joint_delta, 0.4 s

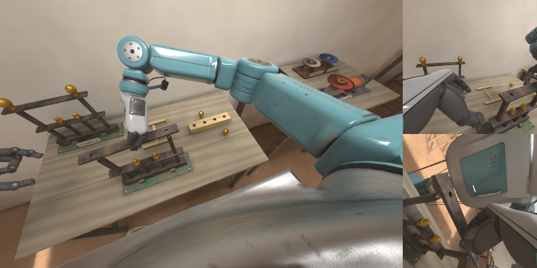R joints 82 6 -75 77 121 -86 -120, 376 96 294, -2 55 -84, -100 0 2, 13, tips 15 27 124, 17 66 126, 6 45 63. L joints 51 108 -67 124 148 -24 -11, 376 332 308, 0 -71 -70, -100 0 0, 37, tips 15 -11 124, 15 -83 126, 6 -44 74. Torso joints 331. Base. Head -21 57. Camera 126 -24 633, 51 -19 -84, -35 -94 0

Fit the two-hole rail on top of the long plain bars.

R488504499502496508499487t501523492i502476491m500500500 L500500499500500500499499t499500500i500500500m500500500 B500500500 E500500
